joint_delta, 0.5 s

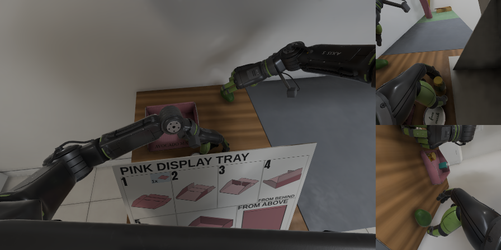R joints 99 37 -127 70 -17 43 50, 599 -172 104, 49 18 -85, -35 94 -1, 76, tips 15 1 124, 24 92 125, 7 92 125, -10 40 66, -21 39 60. L joints 40 22 -65 105 67 -61 12, 324 -86 33, -41 -23 -88, -47 88 -1, 46, tips 15 -16 124, 24 -77 125, 6 -77 125, -10 -41 66, -21 -39 60. Torso joints 458. Base. Head 2 56. Camera 95 1 575, 56 2 -83, 3 -100 0

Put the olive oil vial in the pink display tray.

R500500500500500500500501t500500500i500500500m500500500r500500500l500500500 L500500500500500500500488t500493500i499506500m500506500r500500501l500500500 B500500500
